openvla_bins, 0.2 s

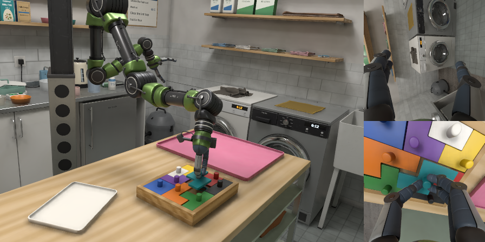R 57 174 1034, -6 94 35, 25 -33 91, 6, tips 0 -10 144, 12 13 146, -12 13 146. L -86 -323 1983, 74 34 58, -44 90 4, 126, tips 0 75 145, 12 -74 147, -12 -74 147. Base. Camera 548, 7 -95 -29

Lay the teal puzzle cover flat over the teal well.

128 130 128 128 128 128 0 128 128 128 128 128 128 128 128 128 128 128 128 128 128 128 255 128 128 128 128 128 128 128 128 128 128 128 128
